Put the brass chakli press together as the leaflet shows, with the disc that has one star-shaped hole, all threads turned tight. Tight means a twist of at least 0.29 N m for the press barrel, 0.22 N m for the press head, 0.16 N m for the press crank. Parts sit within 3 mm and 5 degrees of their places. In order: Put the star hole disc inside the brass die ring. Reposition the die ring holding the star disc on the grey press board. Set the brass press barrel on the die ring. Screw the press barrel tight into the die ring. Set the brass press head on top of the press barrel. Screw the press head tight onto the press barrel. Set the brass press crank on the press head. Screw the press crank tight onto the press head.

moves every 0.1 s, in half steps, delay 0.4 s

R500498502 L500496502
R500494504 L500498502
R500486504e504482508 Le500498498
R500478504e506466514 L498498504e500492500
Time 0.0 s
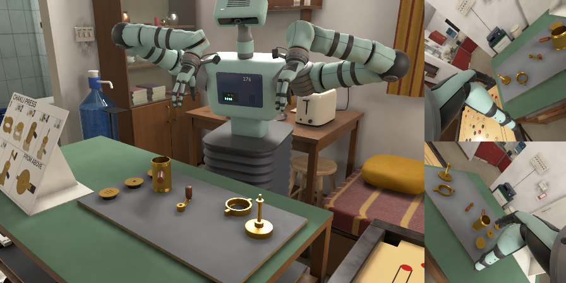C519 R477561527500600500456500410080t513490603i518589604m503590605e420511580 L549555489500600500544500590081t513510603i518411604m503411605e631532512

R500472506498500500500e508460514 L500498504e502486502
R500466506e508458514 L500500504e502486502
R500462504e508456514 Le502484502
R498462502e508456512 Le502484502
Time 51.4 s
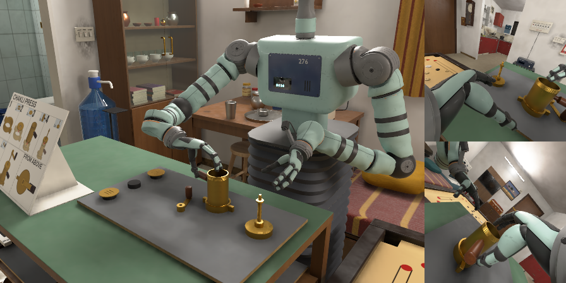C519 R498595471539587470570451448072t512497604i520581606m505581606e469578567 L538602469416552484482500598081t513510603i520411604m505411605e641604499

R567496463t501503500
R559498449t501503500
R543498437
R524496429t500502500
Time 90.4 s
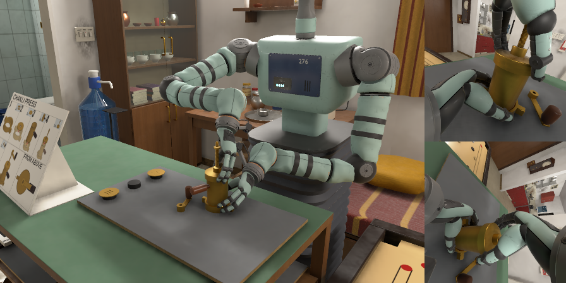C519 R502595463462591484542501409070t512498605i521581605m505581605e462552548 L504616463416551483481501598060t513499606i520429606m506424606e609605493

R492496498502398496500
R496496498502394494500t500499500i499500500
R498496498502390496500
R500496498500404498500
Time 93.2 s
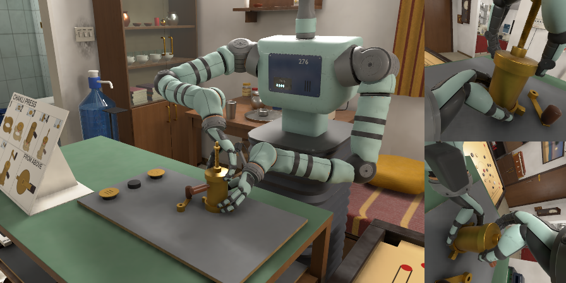C519 R502595463466592480551500414059t513504605i520576605m505576605e461552550 L503616463416551483481501598060t513499606i521429606m506424606e609605493

R502496494500604504500e580510426
R502496496500582504500
R502496498500556504500e543488461
R502496500500528504500
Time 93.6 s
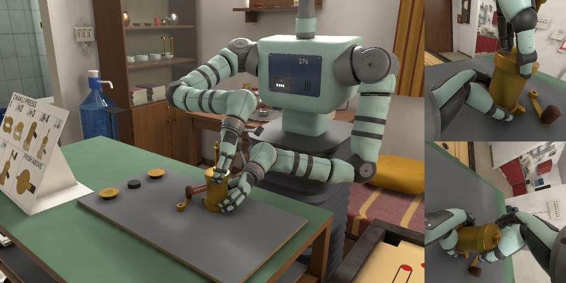C519 R502595463463592513468500405059t513504605i520576605m505576605e476559534 L503616463416551483481501598060t513499606i521429606m506424606e609605493

hold
R502494502
hold
Rt502523498i499487500m500487498
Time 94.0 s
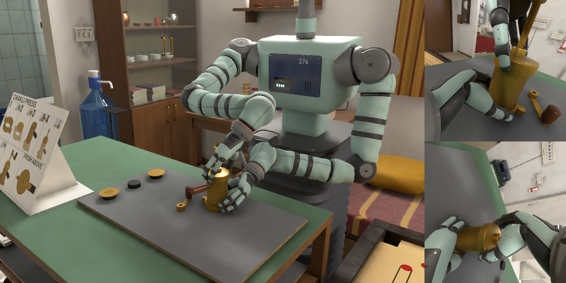C519 R502595462471591528430499428059t512504605i520575605m505576605e485557526 L503616463416551483481501598060t513500606i521429606m506424606e609605493

R502496502500498500500t500506500i500497500m500497500
R502496502500490500500t500499500i500501500m500501500
R504496504498472500500t500499500i500501500m500501500
R502496506498450500500t500498500i500502500m500501500
R502498508500422500500t500498500i500502500m500502500
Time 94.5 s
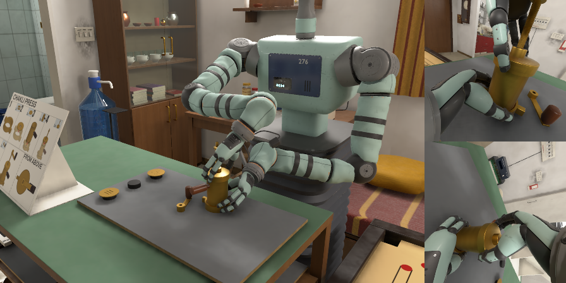C519 R502595462470591528431500428060t512503605i520576605m505576605e485557526 L503616463416551483481501598060t513500606i521429606m506424606e609605493

R502498508500398500500t499497500i500503500m500503500
R500498508500390500500t500499500m500503500
R498498508500390498500i500503500
R496498508502390498500t500499500
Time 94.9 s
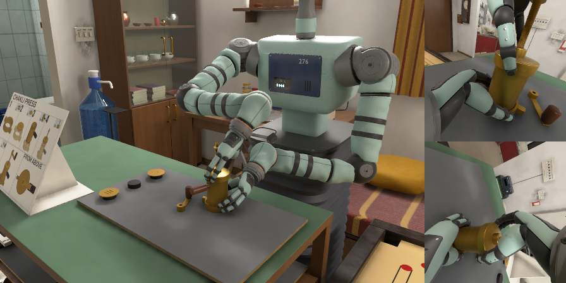C519 R502595462462591514463499407066t513501605i520579605m505579605e477558533 L504616463416551483481501598060t513500606i521429606m506424606e609605493

R496498508502390498500t500498500
R494498506500398498500
R492496502500406496500t500498500
R490498498502406496500
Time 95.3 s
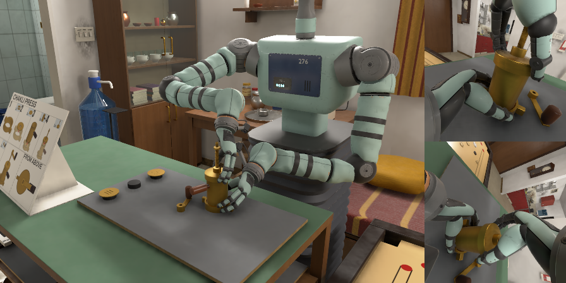C519 R502595463463591482545501411070t512499605i520582605m505582605e462552548 L503616463416551483481501598060t513499606i521429606m506424606e609605492

R492496498502400496500
R496496498502394496500
R498496498500390496500
R500496498500406498500 L502500500
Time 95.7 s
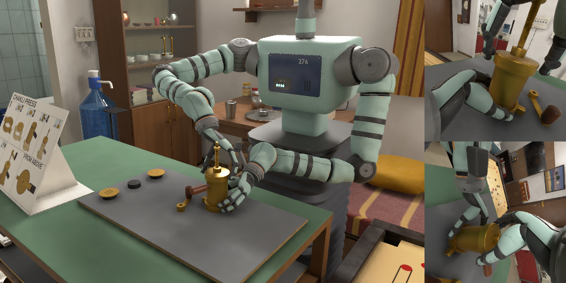C519 R501595463485591462594501466073t512497605i520583605m505582605e458546552 L503616463416551483481501598060t513499606i521429606m506424606e609605493

R500496498502430498500
R502496500502458500500
hold
R500496502502496502500
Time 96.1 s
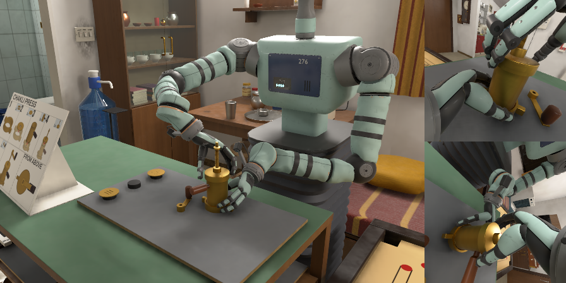C519 R501595463518591463591500542073t512496605i520583605m505582605e468549538 L503616463416551483481501598060t513500606i521429606m506424606e609605493

hold
R502498502500500500500
hold
Rt501499500i500497501m500499500
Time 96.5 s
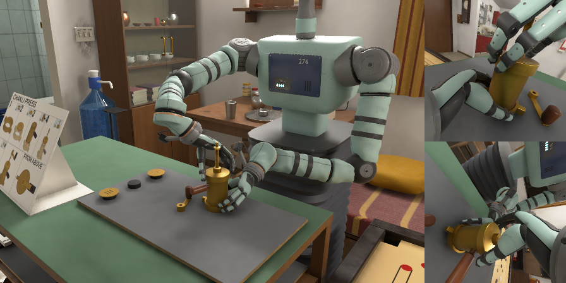C519 R501595463524591467581499558073t512496605i520583605m505582605e472548532 L503616463416551483481501598060t514499606i521429606m506424606e609605493

R502496500500502500500t501505500i500494501m500493500
R502498500500504500500t500510500i500494500m500490500e504512500
R502498502500504500500m500495500e502516504
R502498502500504500500t500502500i500497500m500501500e502512502 Lt504467497
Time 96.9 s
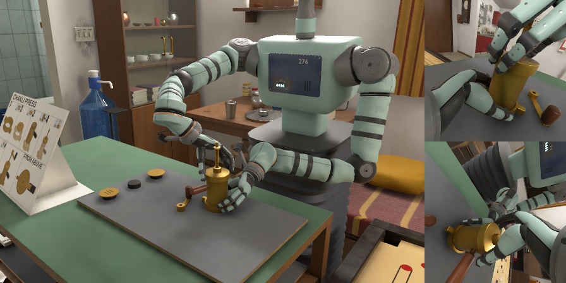C519 R501595463524591467581499558073t513496605i520581605m505581605e472548533 L503616463416551483481501598060t514499606i521429606m506424606e609605493

R502498502500516500500t500505501m500496500e490512516
R502496502500532500500t501518500i499491501m500489499
R504498504500558500500t502530497i498486500m500483497
R506498504500584502500t502530497i498485500
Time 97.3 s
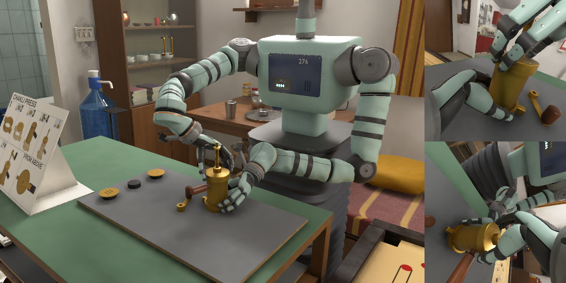C519 R501595463524591467583499556063t513501605i520577605m505577605e472550533 L503616463416551483481501598060t513499606i521429606m506424606e609605493

R506498504500598500500t502530496i498485499m500483497
R506498502500600500500
R506498500498602500500
R508498500498600500500e488494520
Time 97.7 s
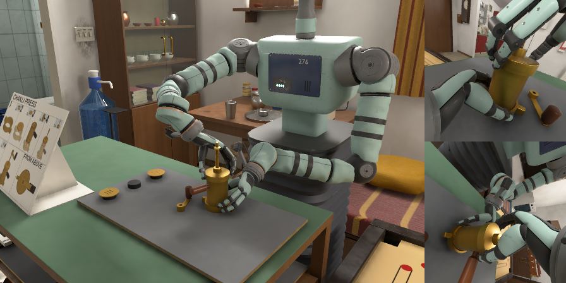C519 R501595463506592461599500516059t513503605i520576606m505576605e465553545 L503616463416551483481501598060t513499606i521429606m506424606e609606493

R508498500498598500500
R508498496498600500500
R506496494498602500500
R504496494498602500500
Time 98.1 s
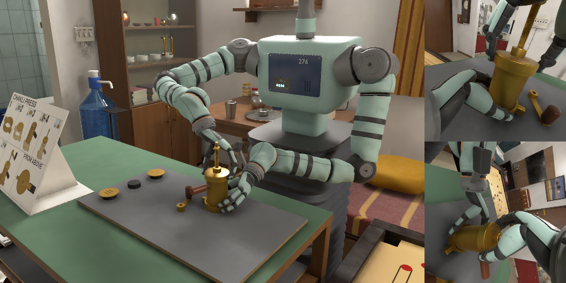C519 R502595463477592468582501443059t513504605i520576605m505576605e459552553 L503616463416551483481501598060t513499606i521429606m506424606e609605493

R504496496498588502500
R504494496498566504500
R502494498500540504500
Rt506530496
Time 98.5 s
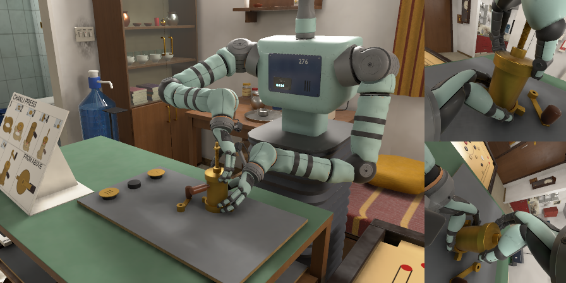C519 R502595463462592492520500402059t512504605i520576605m505576605e466558545 L503616463416551483481501598060t513499606i521429606m506424606e609605493

hold
Rt508530496
hold
hold
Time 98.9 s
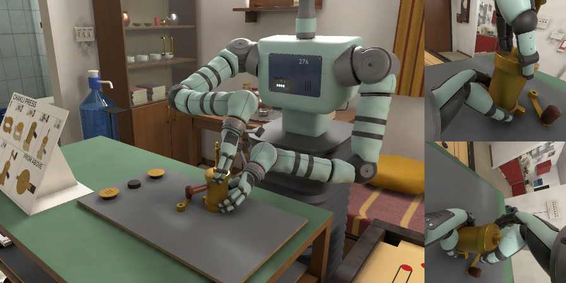C519 R503595462460591504488499401059t509504605i521575605m506576605e473561539 L504616463416551484482501598060t512500606i521429606m506424606e609605492

R500494502500504500500
hold
R500492502t507530496i497485500m498483497
Lt507467497m500519496
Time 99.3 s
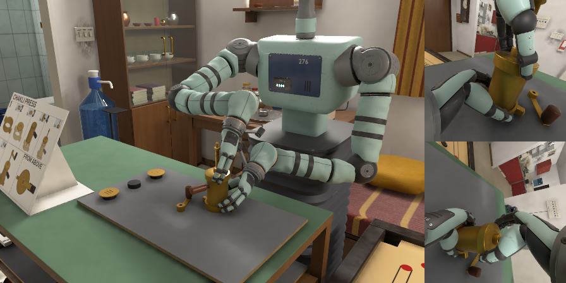C519 R502595462459591504489499401059t511503605i521575605m506576605e473561539 L504616463416551484482501598060t512499606i521429606m506424606e609605492

hold
hold
R500494502498512500500
R500494500498522500500
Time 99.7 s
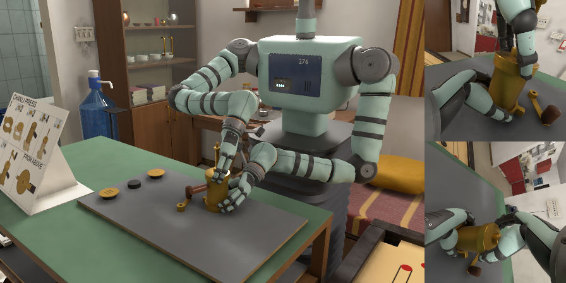C519 R502595462460591504488500401059t513504605i521575605m505576605e473561539 L504616463416551484482501598060t512500606i521429606m506424606e609605492

R500494500500526502500 Lt508466497
R500494500500524502500t507529496
R500492500498516500500
hold
